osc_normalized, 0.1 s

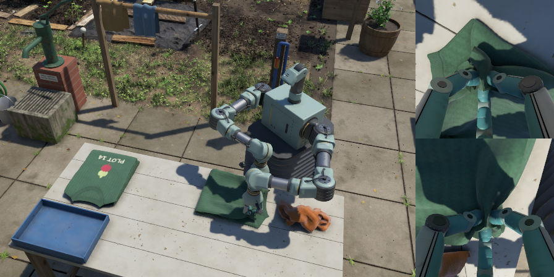R 360 136 54, 0 0 -100, -99 -14 0, 6, tips 0 -10 144, 9 7 144, -10 6 144. L 495 239 50, -1 -1 -100, 99 14 -1, 5, tips 0 10 145, 8 -7 145, -9 -6 145. Base. Camera 1313 986 1523, -44 -59 -68, -80 60 1

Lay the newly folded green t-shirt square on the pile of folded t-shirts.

[0.000, 0.000, 0.000, 0.000, 0.000, 0.000, 0.59, 0.000, 0.000, 0.000, 0.000, 0.000, 0.000, 0.000, 0.000, 0.000, -0.003, 0.015, -0.018, -0.017, 0.000, 0.000, 0.51, 0.000, 0.000, 0.000, 0.000, 0.000, 0.000, 0.000, 0.000, 0.000, 0.000, 0.000, 0.000]
